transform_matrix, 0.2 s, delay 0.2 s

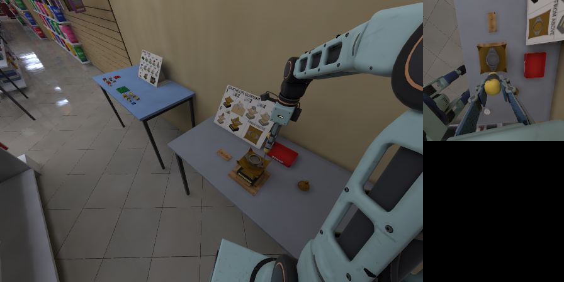R 482 72 312, 0 -1 -100, 97 -23 0, 31. Base. Camera -5 162 750, 66 23 -72, 34 -94 0
matrix: 0.229 0.973 -0.001 0.482 0.973 -0.229 -0.005 0.072 -0.006 0.000 -1.000 0.312; gripper: 0.031
base: 0.000 0.000 0.000

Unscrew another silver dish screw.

matrix: -0.679 0.734 -0.008 0.478 0.734 0.679 -0.002 0.073 0.004 -0.008 -1.000 0.308; gripper: 0.021
